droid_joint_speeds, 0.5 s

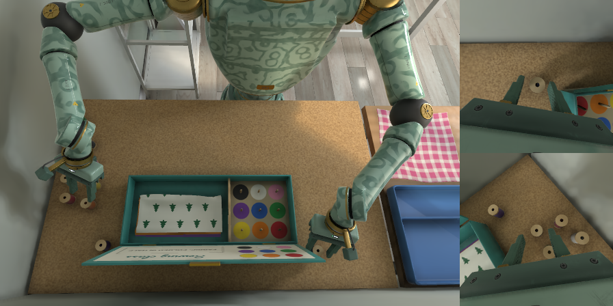R joints 64 82 -66 99 -141 67 33, 526 -538 84, 48 -23 -85, -42 -91 1, 48. L joints 77 23 -75 70 -147 75 12, 681 125 41, 46 -13 -88, -27 -96 1, 48. Torso joints 275. Base. Camera 706 -149 842, -37 3 -93, 1 100 3

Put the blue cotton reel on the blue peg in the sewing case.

[0.00, 0.00, 0.00, 0.00, 0.00, 0.00, 0.00, 0.56, -0.01, -0.01, 0.00, -0.02, 0.00, -0.01, 0.00, 0.67, 0.000, 0.000, 0.000, 0.000]
